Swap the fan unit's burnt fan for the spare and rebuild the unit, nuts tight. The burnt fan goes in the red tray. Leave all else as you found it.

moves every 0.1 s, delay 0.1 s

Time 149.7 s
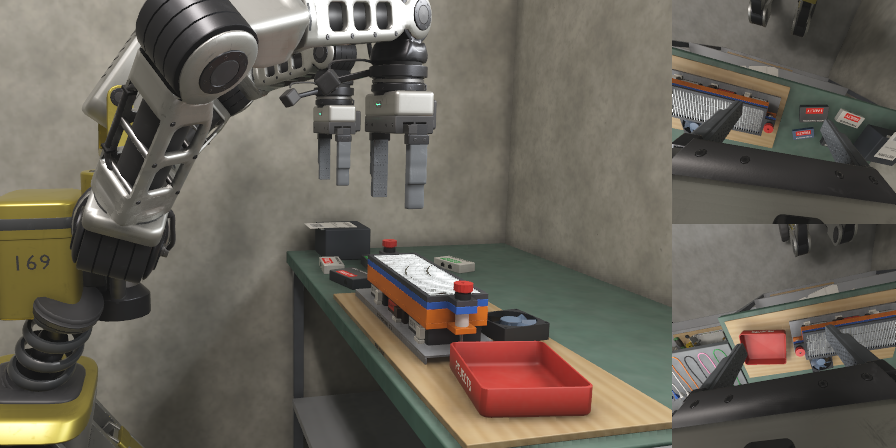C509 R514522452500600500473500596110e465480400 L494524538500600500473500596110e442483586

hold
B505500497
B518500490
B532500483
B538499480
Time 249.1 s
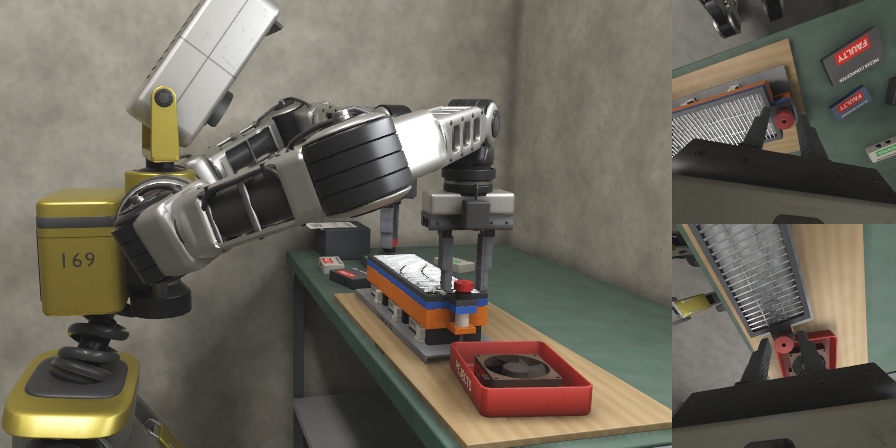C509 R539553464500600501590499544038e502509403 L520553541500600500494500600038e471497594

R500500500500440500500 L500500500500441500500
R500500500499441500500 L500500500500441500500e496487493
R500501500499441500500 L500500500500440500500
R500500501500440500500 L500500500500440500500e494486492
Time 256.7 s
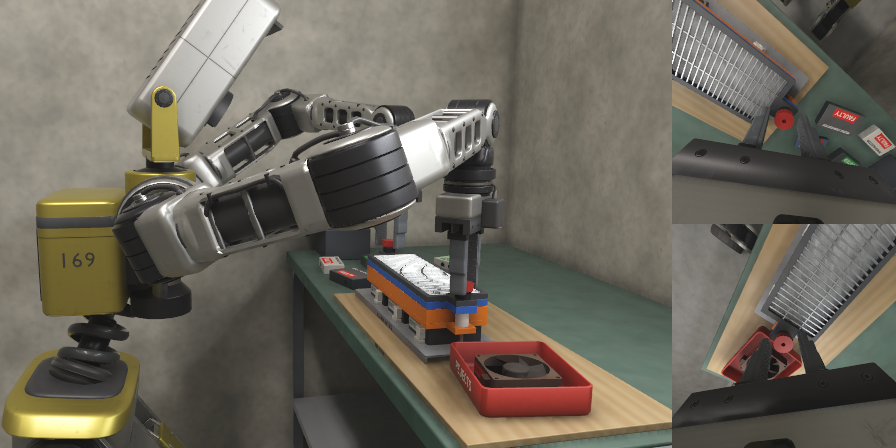C509 R539553464500600500530500595038e503512403 L520553541500600500424500565038e469492591

R500500500500442500500 L500500500500442500500
R500500500500442500500 L499499500500443500500
R500500500500446499500 L500500500500447500500e494487491
R500500500500466499500 L500500500500466500500
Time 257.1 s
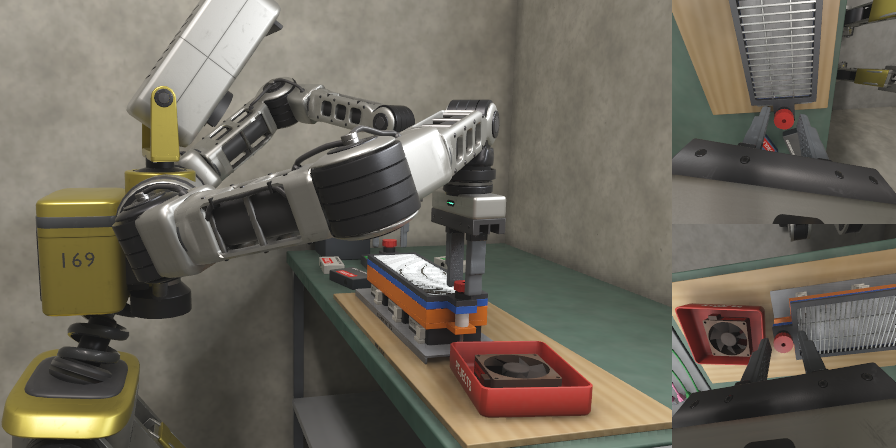C509 R539553464500600501448499585038e503514403 L520553541500600500401500486038e467486588

R500500500500488500500
L500500500500498500500
hold
hold
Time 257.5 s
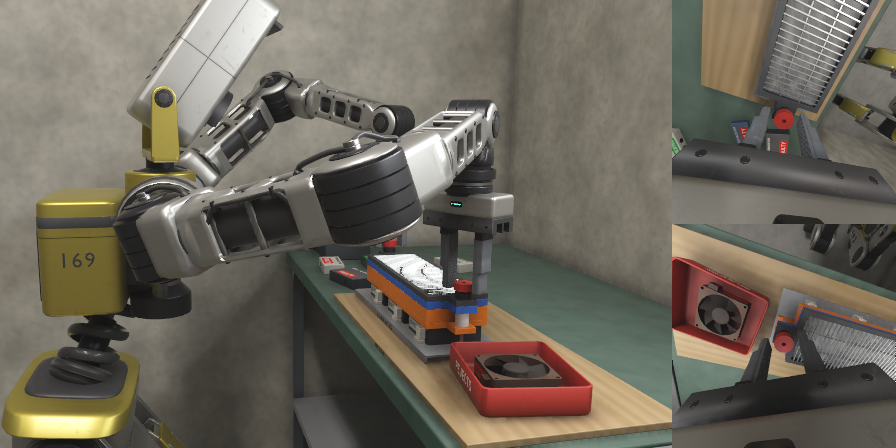C509 R539553464500600501432500573038e504514403 L520553541500600500406500465038e466486587

R500500500500500500462 L500500500500501500462
hold
hold
hold
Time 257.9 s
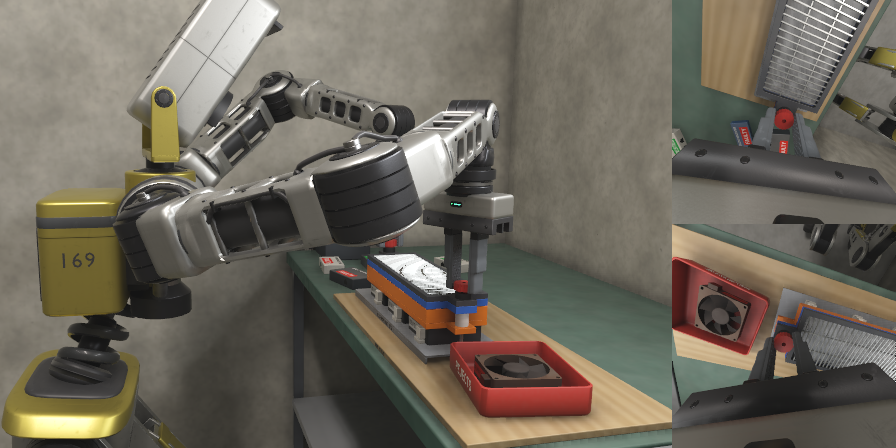C509 R539553464500600501432500573024e504514403 L520553541500600500406500466025e466486587

R500500500500504500500 L500500500500504500500
R500500500500525500500e498494500 L500500500500524500500
R500500500500547500500 L500500500500546500500
R500500500500557500500 L500500500500556500500e505513509
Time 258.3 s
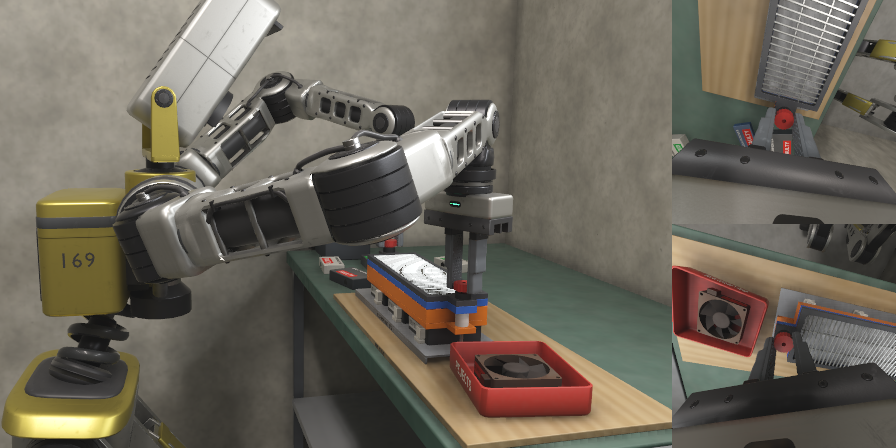C509 R539553464500600501462500592024e503513403 L520553541500600500400500500025e467488589

R500500500500559501500 L500500500500558500500
R500500500500559501500 L500500500500558500500e505512507
R500500500500559500500 L500500500500558500500
R500500501500560500500e497493500 L500500500500559500500e505512506
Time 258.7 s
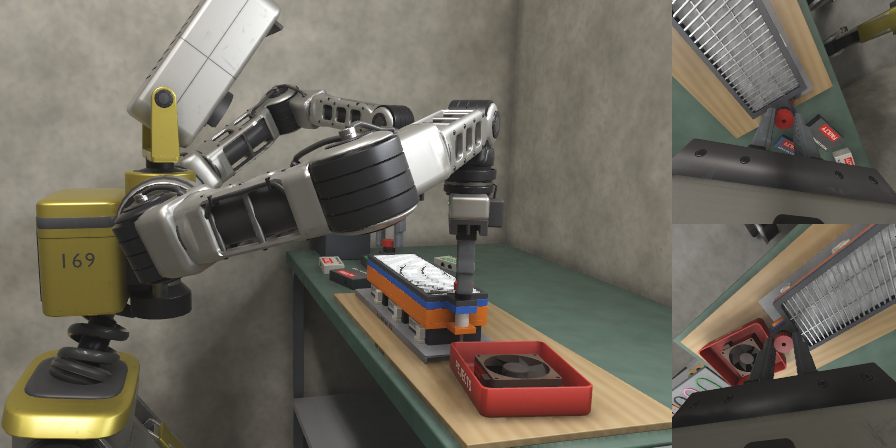C509 R539553464500600500536500593024e502511403 L520553541500600500427500569025e470494592

R500500501500560500500 L500500500500559500500
R500500501500559500500 L500500500500558500500e505511504
R500500501501559500500 L500500500500558500500
R500500501501560500500e497493500 L500500500500559500500e504510503
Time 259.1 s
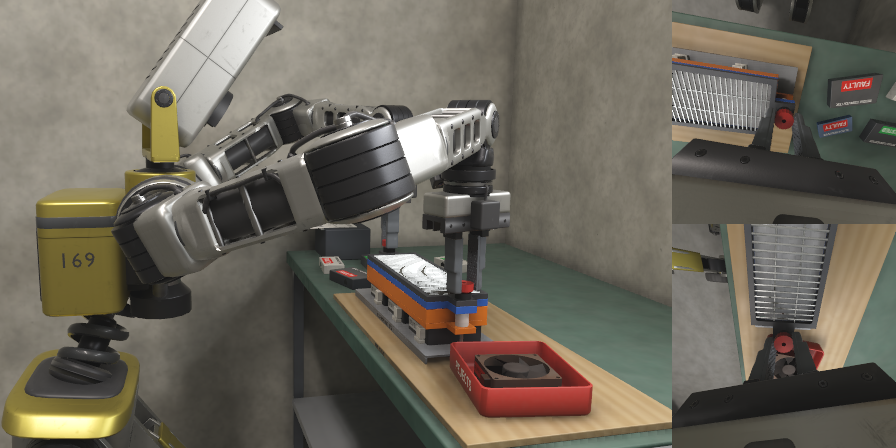C509 R539553464500600500595500531024e501508403 L520553541500600500505500600025e472499594

R500500501501560500500 L500500500500559500500
R500500501501560500500 L500500500500558500500
R501500501501559501500e497492502 L500500500500558500500e504509501
R501500501501559501500 L500500500500559500500
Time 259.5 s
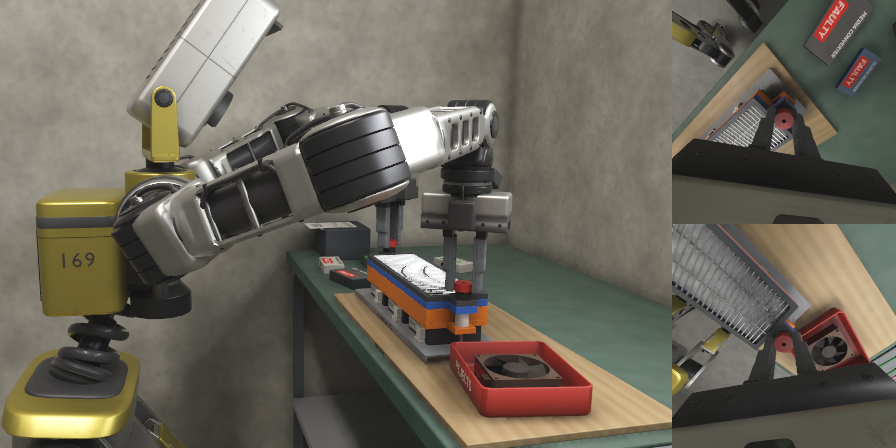C509 R539553464500600500578500437024e500505403 L520553541500600500586500551025e473504596

R501500501501560500500 L500500500500559500500e504508501
R501500501500560500500 L500500500500559500500
R501500501500560500500 L500500500500559500500
R501500501500560500500 L500500500500559500500e503507500
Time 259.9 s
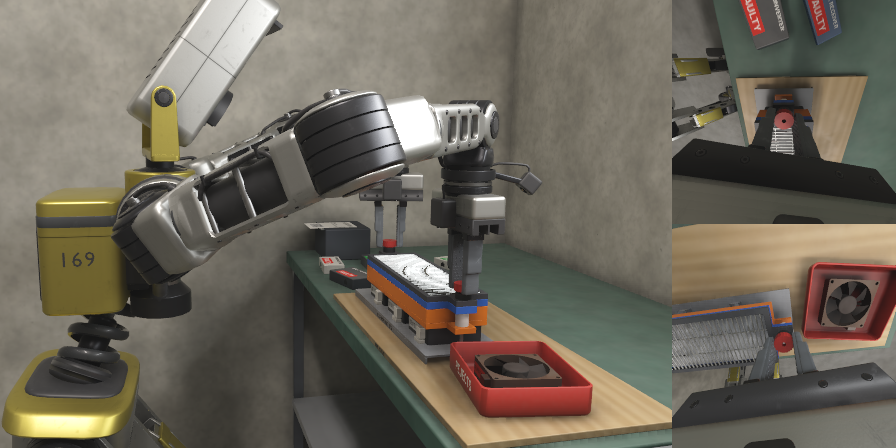C509 R539553464500600500512500401024e499502404 L520553541500600500597500478025e475508596

R501500500500560500500 L500500500500559500500
R501500500500560500500e495490502 L500500500500559500500
R501500500500561500500 L500501500500559500500
R501500500500561500500 L500501500500559500500e502506500
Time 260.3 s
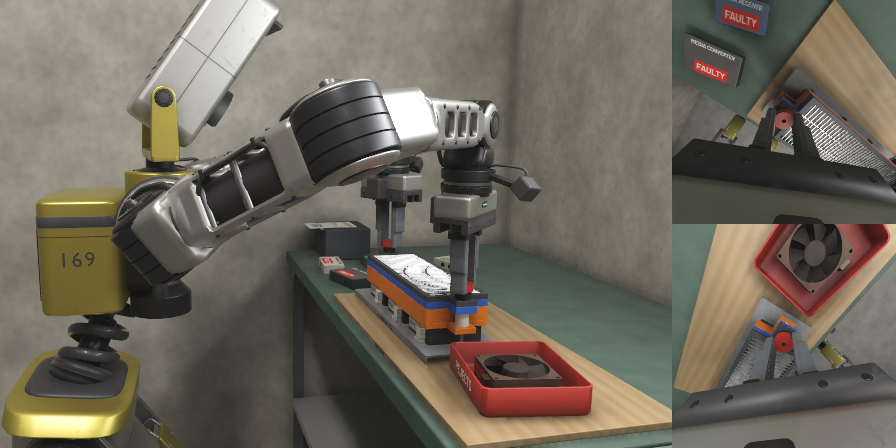C509 R539553464500600500431500428024e498498405 L520553541500600500546500411023e476512596

R501500500500560500500 L500501500500560500500
R501500500500560500500 L500501500500560500500
R501500500500557500500e495489504 L500501500500556500500e502506500
R500500500500537500500 L500501500500536500500
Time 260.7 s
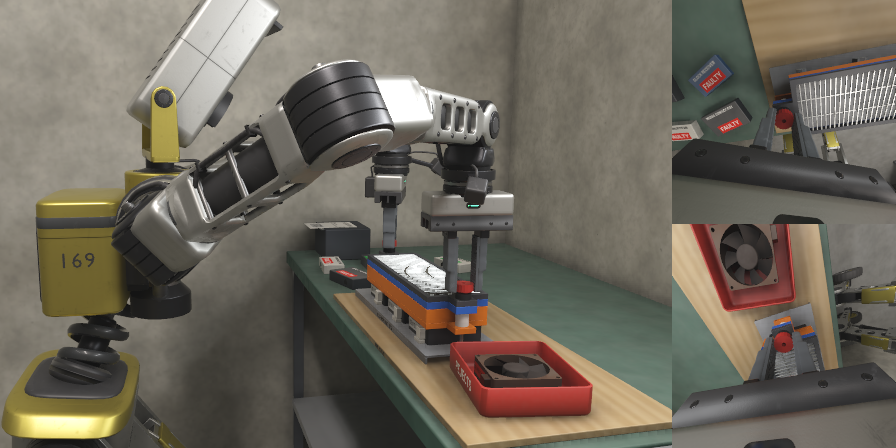C509 R539553464500600500400500506024e496495406 L520553541500600500463500407023e477514596

hold
L500501500500504500500
hold
R500500500500502500536 L500501500500502500537
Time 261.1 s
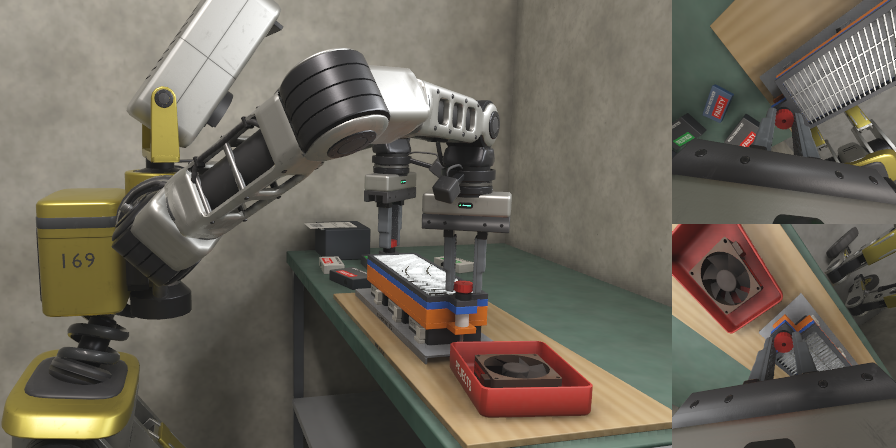C509 R539553464500600500404500527024e496494406 L520553541500600500445500416023e477514596

hold
L500500500
R500500500500500500500
R500499500 L500498500
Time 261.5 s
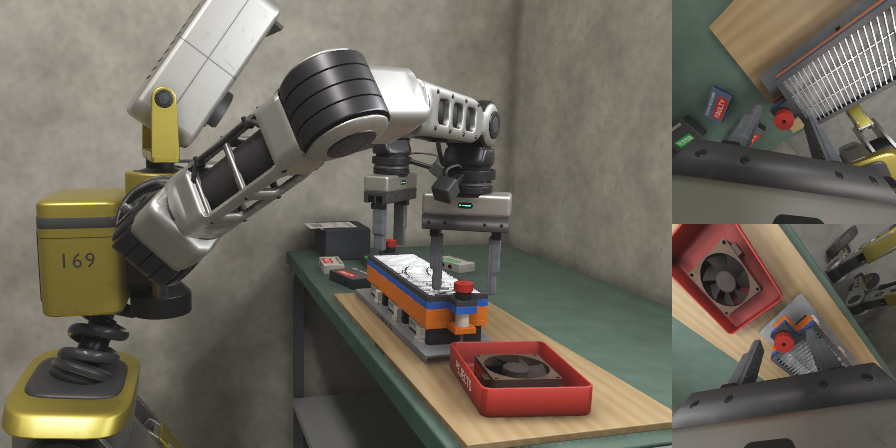C509 R539553464500600500404500529060e495494406 L520554541500600500444500417060e477514596

R500494500 L500494500
R500487499500499500540 L500487500500500500540
R498474497500496500540 L497474501500497500540
R495464494500491500540 L493464503500491500540e493479499
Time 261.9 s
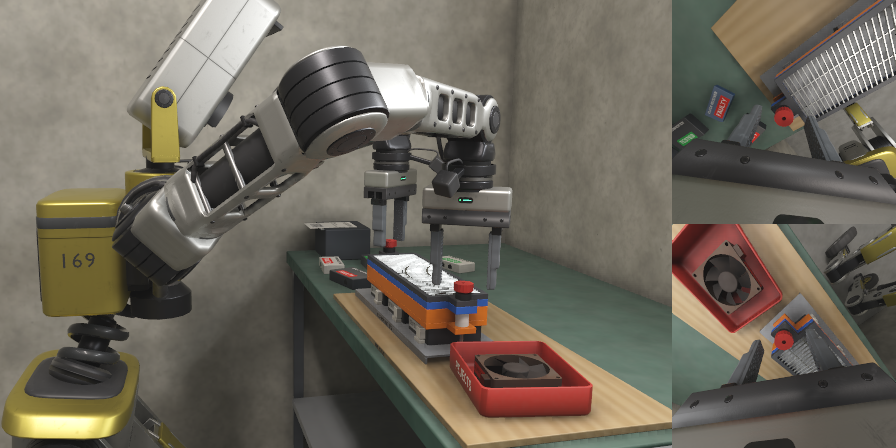C509 R539549464500600500404500527081e494492406 L520549541500600500444500417084e477512596

R487463485500479500514 L482463508500478500511e482470506
R482469477500468500500 L474469512500468500500e473468512
R483481478500470500500 L475481511500470500500e474475512
R488492485500479500500 L483491508500479500500e482486509
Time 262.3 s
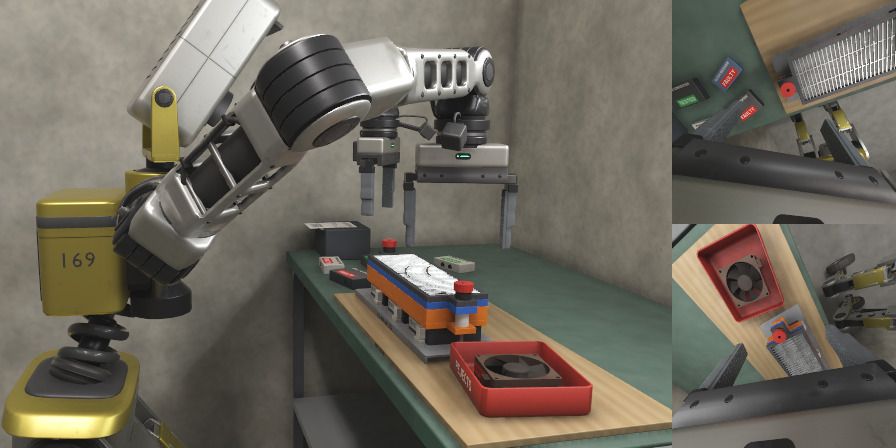C509 R532534456500600501401500489110e489492399 L511534545500600500480500402110e468500599

R495499493500489500500 L492498505500489500500
R499500497
hold
hold
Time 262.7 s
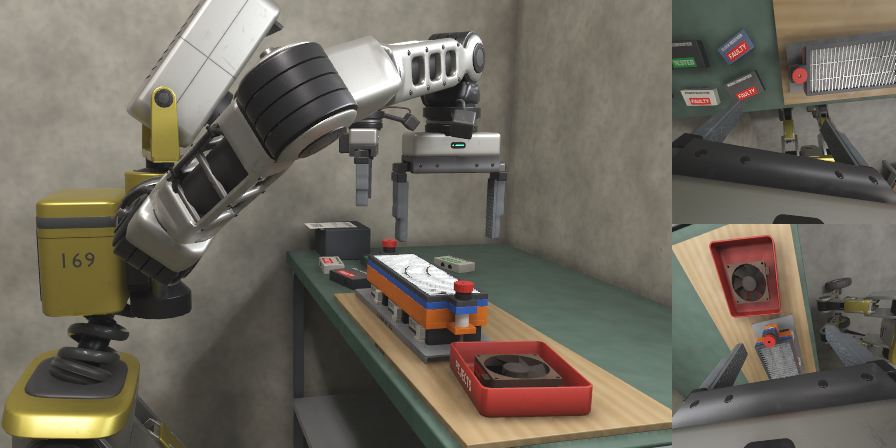C509 R531534454500600501402501479110e487494397 L508534546500600500490500400110e465498601

hold
hold
hold
hold
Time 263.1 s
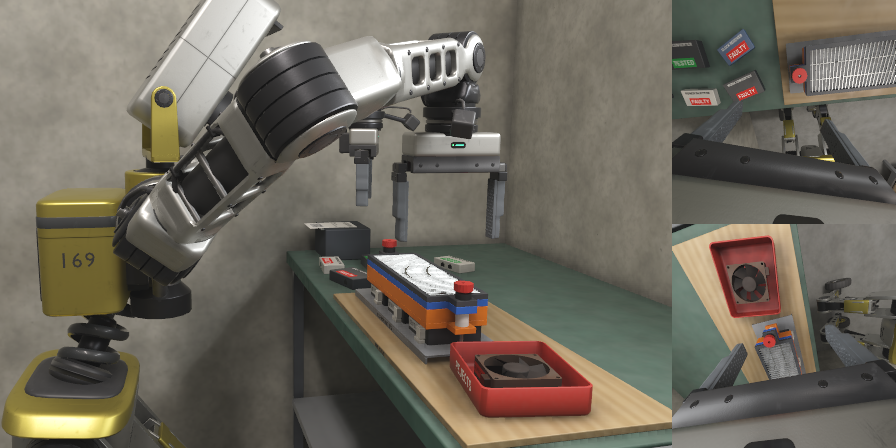C509 R531534454500600501402500479110e487494397 L509534546500600500490500400110e465499601

hold
hold
hold
hold
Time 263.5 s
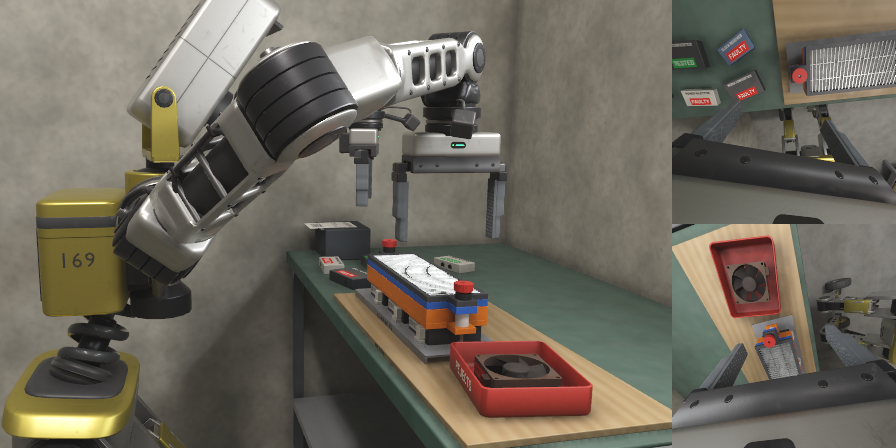C509 R531534454500600501402500479110e487494397 L509534546500600500490500400110e465499601

done
